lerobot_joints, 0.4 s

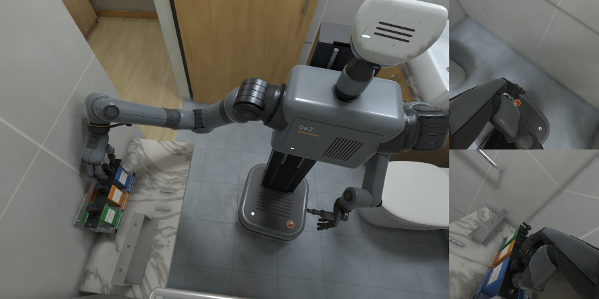R joints -10 36 64 107 64 -95 -38, 316 -666 994, 17 -6 -98, 99 5 16, 45, tips 17 16 123, 26 78 124, 6 79 124, -13 41 60. L joints -55 15 -8 118 -151 50 -109, 195 138 663, 11 -76 -64, -26 -64 72, 96, tips 17 13 122, 29 -106 123, 6 -107 125, -18 -107 121. Torso joints 655. Base. Camera 510 -174 1700, -46 -15 -87, -28 96 -2
{"right_j1.pos": -10.2, "right_j2.pos": 36.3, "right_j3.pos": 64.1, "right_j4.pos": 107.3, "right_j5.pos": 64.4, "right_j6.pos": -94.5, "right_j7.pos": -37.6, "right_grip.pos": 47, "right_thumb_x.pos": 16.7, "right_thumb_y.pos": 16.3, "right_thumb_z.pos": 123.3, "right_index_x.pos": 26.4, "right_index_y.pos": 77.8, "right_index_z.pos": 124.3, "right_middle_x.pos": 5.6, "right_middle_y.pos": 78.6, "right_middle_z.pos": 124.3, "right_ring_x.pos": -13.4, "right_ring_y.pos": 41.5, "right_ring_z.pos": 59.7, "left_j1.pos": -55.3, "left_j2.pos": 15.5, "left_j3.pos": -7.9, "left_j4.pos": 117.8, "left_j5.pos": -151.1, "left_j6.pos": 49.8, "left_j7.pos": -108.9, "left_grip.pos": 100, "left_thumb_x.pos": 16.9, "left_thumb_y.pos": 12.6, "left_thumb_z.pos": 122.0, "left_index_x.pos": 29.1, "left_index_y.pos": -106.0, "left_index_z.pos": 123.5, "left_middle_x.pos": 5.6, "left_middle_y.pos": -106.9, "left_middle_z.pos": 124.6, "left_ring_x.pos": -18.0, "left_ring_y.pos": -107.0, "left_ring_z.pos": 121.0, "t1.pos": 655.0, "forward.pos": 0.0, "left.pos": 0.0, "turn_left.pos": 0.0}

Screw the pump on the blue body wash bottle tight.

{"right_j1.pos": -11.1, "right_j2.pos": 28.9, "right_j3.pos": 66.2, "right_j4.pos": 117.8, "right_j5.pos": 68.5, "right_j6.pos": -88.9, "right_j7.pos": -52.9, "right_grip.pos": 63, "right_thumb_x.pos": 16.6, "right_thumb_y.pos": 7.7, "right_thumb_z.pos": 123.2, "right_index_x.pos": 26.8, "right_index_y.pos": 84.6, "right_index_z.pos": 124.2, "right_middle_x.pos": 5.6, "right_middle_y.pos": 85.3, "right_middle_z.pos": 124.2, "right_ring_x.pos": -13.2, "right_ring_y.pos": 40.2, "right_ring_z.pos": 66.2, "left_j1.pos": -55.2, "left_j2.pos": 15.3, "left_j3.pos": -8.0, "left_j4.pos": 117.9, "left_j5.pos": -151.4, "left_j6.pos": 50.0, "left_j7.pos": -108.8, "left_grip.pos": 100, "left_thumb_x.pos": 16.8, "left_thumb_y.pos": 12.6, "left_thumb_z.pos": 122.0, "left_index_x.pos": 29.1, "left_index_y.pos": -105.9, "left_index_z.pos": 123.5, "left_middle_x.pos": 5.6, "left_middle_y.pos": -106.9, "left_middle_z.pos": 124.6, "left_ring_x.pos": -18.0, "left_ring_y.pos": -107.0, "left_ring_z.pos": 121.0, "t1.pos": 655.0, "forward.pos": 0.0, "left.pos": 0.0, "turn_left.pos": 0.0}
